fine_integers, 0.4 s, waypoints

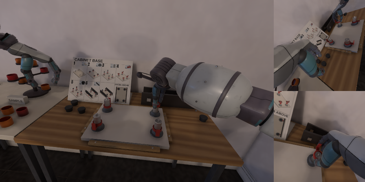R 876 -14 96, 7 6 -100, 100 -3 6, 50, tips 22 23 153, 34 101 155, 9 86 152. L 609 456 219, 0 1 -100, -93 38 0, 52, tips 21 -22 153, 34 -94 155, 9 -94 155. Camera 282 -114 436, 85 32 -43, 38 -93 5
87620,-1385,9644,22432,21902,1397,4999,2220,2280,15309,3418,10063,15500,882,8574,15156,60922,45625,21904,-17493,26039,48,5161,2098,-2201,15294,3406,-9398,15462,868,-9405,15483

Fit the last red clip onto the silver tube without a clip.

87623,-1404,6054,22429,21897,1386,3485,2506,4369,14914,3203,8060,15256,883,8558,15150,60968,45618,21878,-17497,26040,54,5189,2113,-2177,15295,3402,-9407,15459,864,-9414,15479
